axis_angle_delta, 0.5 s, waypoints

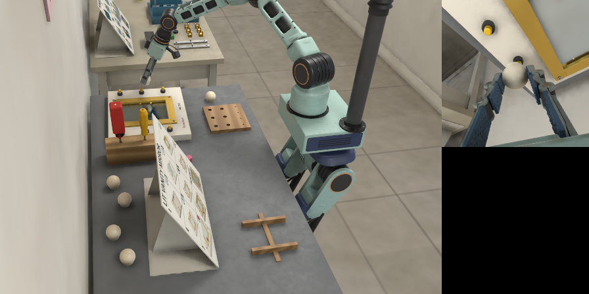R 560 -453 108, 35 -15 -92, 38 93 0, 41. Base. Camera 681 1396 1109, -19 -78 -59, -98 21 3

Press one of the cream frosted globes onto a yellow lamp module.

position: 10.3 -0.2 -0.4; rotation: -0.72 -0.68 -0.12 0.6; gripper: 3.2
